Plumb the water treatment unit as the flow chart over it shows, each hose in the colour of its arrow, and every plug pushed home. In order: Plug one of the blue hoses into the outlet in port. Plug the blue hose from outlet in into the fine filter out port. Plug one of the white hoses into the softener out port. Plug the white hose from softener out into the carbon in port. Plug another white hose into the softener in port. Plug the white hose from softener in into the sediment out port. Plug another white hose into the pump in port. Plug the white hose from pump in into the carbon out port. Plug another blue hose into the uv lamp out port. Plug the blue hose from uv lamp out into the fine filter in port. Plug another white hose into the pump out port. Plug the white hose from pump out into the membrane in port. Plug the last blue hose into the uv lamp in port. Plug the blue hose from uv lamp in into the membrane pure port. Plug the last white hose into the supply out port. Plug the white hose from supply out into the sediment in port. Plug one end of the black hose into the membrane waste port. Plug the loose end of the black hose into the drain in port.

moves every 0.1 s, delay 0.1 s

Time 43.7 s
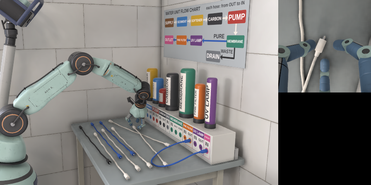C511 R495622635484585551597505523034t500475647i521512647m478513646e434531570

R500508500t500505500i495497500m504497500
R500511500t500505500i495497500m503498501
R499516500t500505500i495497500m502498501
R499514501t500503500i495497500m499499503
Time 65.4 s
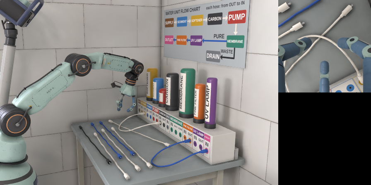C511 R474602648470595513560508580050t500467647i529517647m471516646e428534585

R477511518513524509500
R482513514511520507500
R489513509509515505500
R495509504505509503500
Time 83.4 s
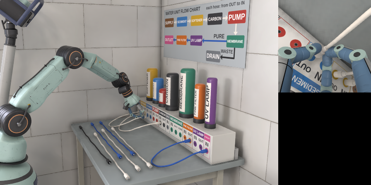C511 R502616650548587511448519583006t500486645i505507642m495508644e419525585

R500500500500499500500t500525485i479484482m523481477
hold
R500500500500500500500
R501500500501501500500
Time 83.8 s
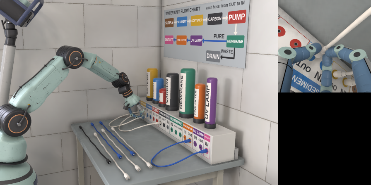C511 R502616650548587511447519583006t500485645i505507642m495508644e419525585

R504501501502504501500
R507502502503507501500
R508502504503507501500
R508501504503505501500
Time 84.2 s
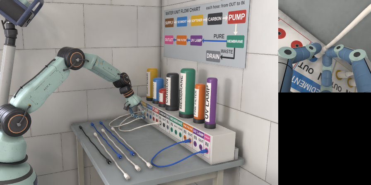C511 R504616651548587511453515587006t500485645i505507642m495508644e420526586

R508501503502503501500
R507501502
R505500503
R505500503
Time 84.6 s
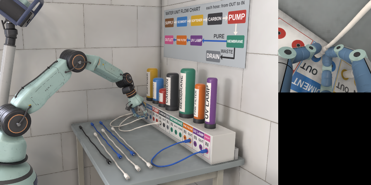C511 R507617652547588511456513589006t500485645i505506642m495509644e422529587

R506499503t500527483i477483480m525480475
R507499503t500530480i474482475m528478470
R508499503t500533477i471480470m531476465
R509499504t500534476i470479468m532476463
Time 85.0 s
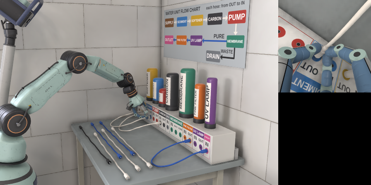C511 R508617653547588510456513589006t500485645i506506642m496508644e423531588

R510499505
R511499505
R512500506
R511501505
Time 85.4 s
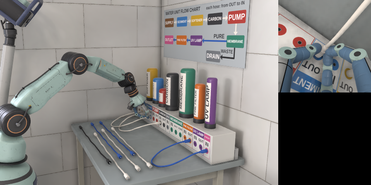C511 R510616653547588510457513589006t500486645i507506642m498508643e424533588

hold
hold
R505501502t500533476i468480468m529476464
R500502500t500523485i478485481m520482478
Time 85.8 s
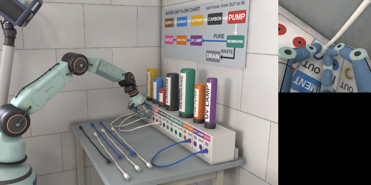C511 R510616653546588510457513589006t500486645i507506642m498508643e424533589

R500502500t500500497i501499498m496496496
R499500500t500483502i520509505m477507503
R493493498t500480502i525511505m477510503
R485484495500502501500t500481502i527512505m479508504
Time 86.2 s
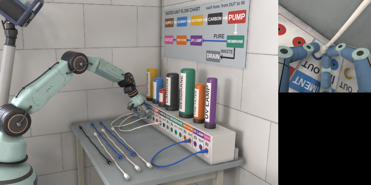C511 R509616653547588510456513589021t500478645i514509643m488510644e423531588

R479478492498511506500t500493501i512506502m484506502
R477479491497520511500i502502501m493501501
R478482490497525514500t500502500i498499500m498500500
R479485488498526515500
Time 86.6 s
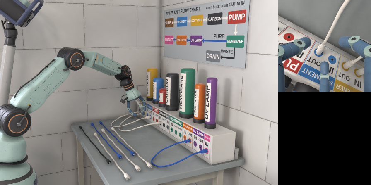C511 R500608649539592500474511596054t500466647i531518647m470517647e420527587

R479488486500526515500
R479489485501527514500i499500500m501500500
R480491484503527514500i499500500
R480494482504526515500
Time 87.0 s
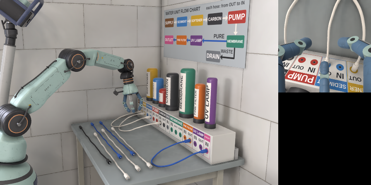C511 R491603643516598490510509599051t500467646i529517647m471517646e421529587

R480496480505526514500
R480498480506526513500
R481499479508526513500
R481501478509527512500
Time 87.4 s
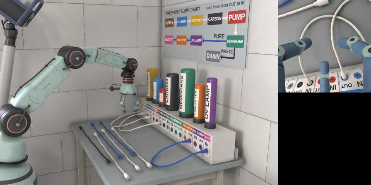C511 R481601635493600497545506589051t500467646i529517647m471517646e422525581

R480503479510526511500
R479505480511526510500
R480509481512526508500
R481513483513526507500
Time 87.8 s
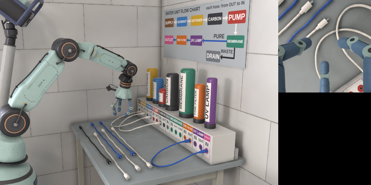C511 R473603626480596518576503565051t500467646i529517647m471517646e418516570

R483518487513525506500
R486521492513524505500
R491520497511520503500
R496516500507514501500
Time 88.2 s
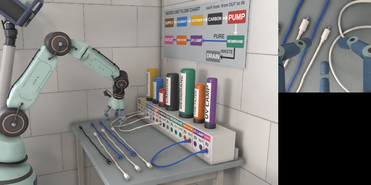C511 R466611622484589543594501534051t500467646i529517647m471517646e412509561

R499509501503507500500
R500503501
hold
hold
R498504510501499500500t500505500i496497500m504498500
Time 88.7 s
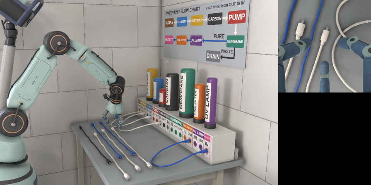C511 R466614622488587548597500524051t500467646i529517647m471517646e411508560

R497509518501498500500
R498515517500498500500t500505500i496497500m504498500
R499517511t500505500i496498500m504497500
R500516505500499500500t500505500i496498500m504497500
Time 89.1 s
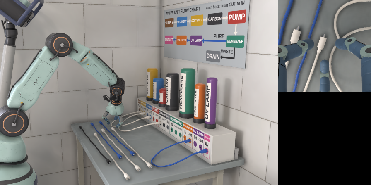C511 R465618628487586548596500526042t500471646i525514647m475515646e414510563

R501514501t500505500i496498500m504497500
R500511500t500505500i496498500m504498500
R500508500t500505500i496498500m504498500
R500511500t500505500i496498500m504498500
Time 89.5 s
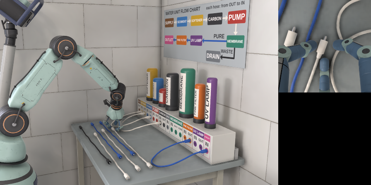C511 R465624629486586548596500527032t500477646i521512647m479512647e417513565

R500514500t500505500i496498500m504498500
R499512500t500505500i496498500m500499502
Rt500499500i496497500m497499504
Rt500499500i496497500m492501504
